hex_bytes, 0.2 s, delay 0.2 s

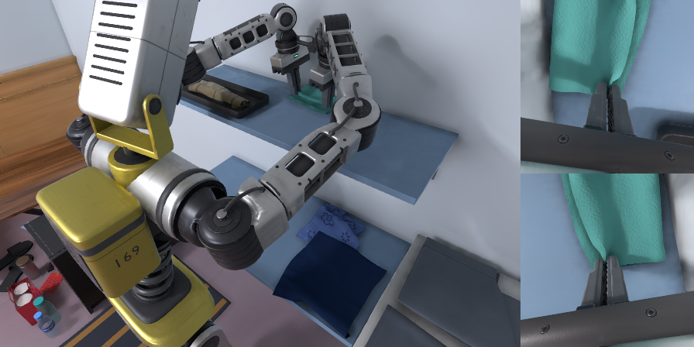R 180 404 818, 6 98 18, 75 -16 65, 3. L 98 403 908, 20 98 1, -75 16 -65, 4. Base. Camera 873, -2 63 78, 100 3 0

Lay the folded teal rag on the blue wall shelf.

7FE7F2812839803805FCB7FD80C81D7B57FB7F7F17800800800
